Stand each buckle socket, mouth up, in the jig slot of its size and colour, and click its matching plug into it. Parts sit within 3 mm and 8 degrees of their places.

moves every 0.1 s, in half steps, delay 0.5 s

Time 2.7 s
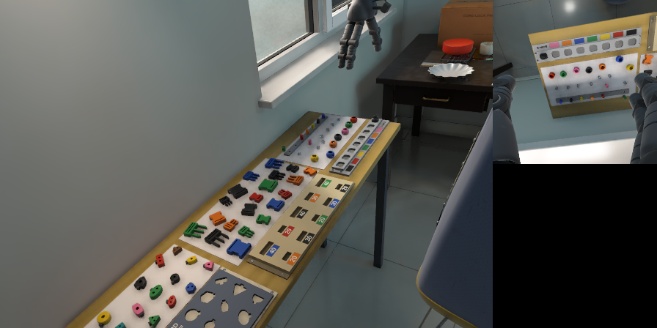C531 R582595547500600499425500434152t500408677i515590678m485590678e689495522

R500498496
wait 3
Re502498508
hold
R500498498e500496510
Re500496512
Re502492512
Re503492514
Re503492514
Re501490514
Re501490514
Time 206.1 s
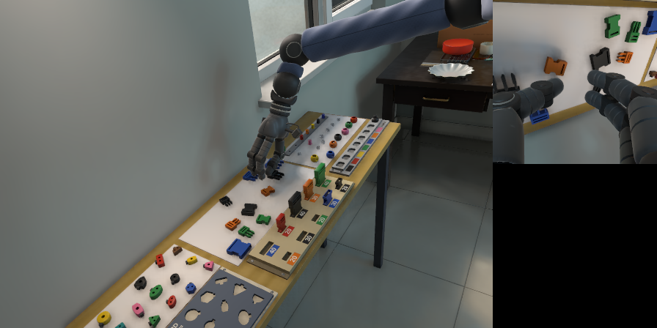C531 R491652481460587472439452437030t500473676i515526678m485525678e629552478

R512534502424546497500
R510534502426538497500
R510530502432532497500
R506522498450522496500
R504514496468512497500
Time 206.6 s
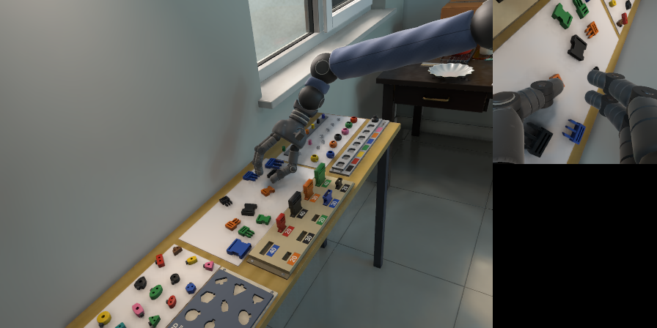C531 R494656482437564456425435514030t500473676i515526678m485525678e643566472

hold
R502498496496502500500
hold
hold
R500506494500502500500
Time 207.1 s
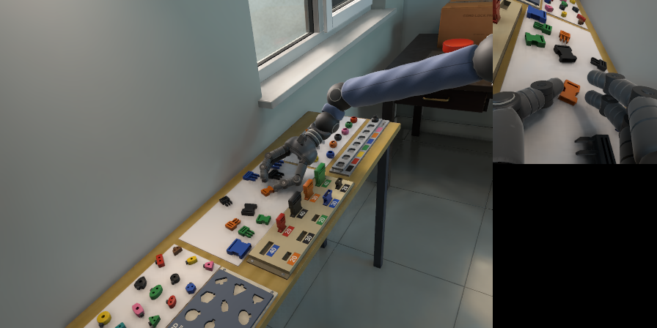C531 R496664483423537448436467570030t500473676i515526678m485525678e641582462

R498516492500504498500
R498514492
R500506496
hold
hold
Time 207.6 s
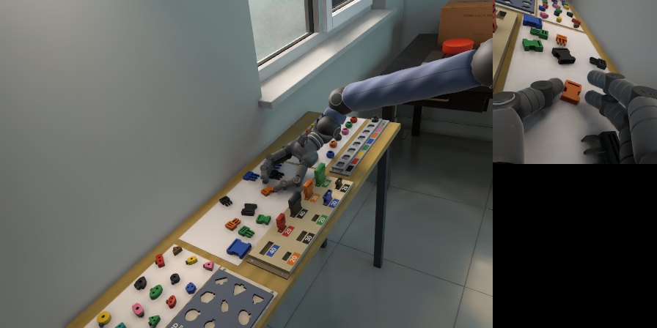C531 R496665483422534447438472574030t500473676i515526678m485525678e639584461

Rt500504501i500495500m500495500
Ri500494500m500494500
Rt500505500i500494500m500494500
Rt500502499i500498499m500499499
Rt500504498i500498499m500497498
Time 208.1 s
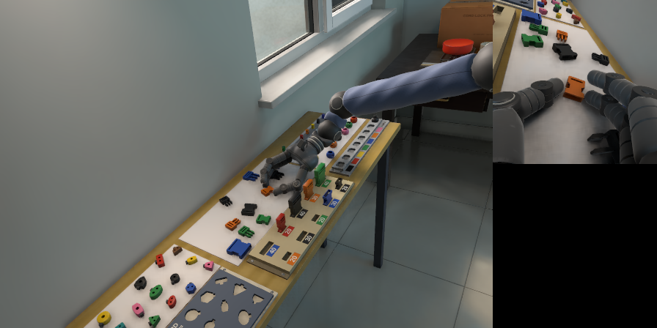C531 R496668482421534448439473575029t500474676i515526678m485525678e639586459

Rm500496498
hold
R500498496
hold
hold
